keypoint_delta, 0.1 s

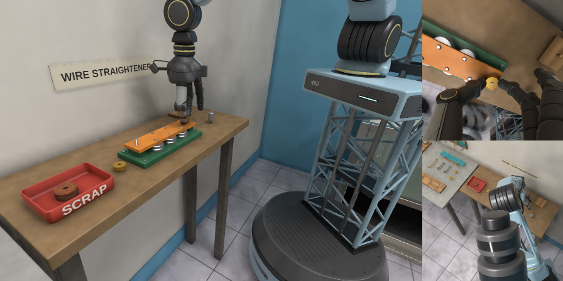R -70 239 677, 1 100 3, 13 -4 99, 23, tips 0 -25 176, 30 94 176, 0 21 178, -30 95 176. Camera 307, 2 43 90, 100 -4 0

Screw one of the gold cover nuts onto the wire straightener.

R499500501494499516510500482t500512496i500500500m500483493r500500500
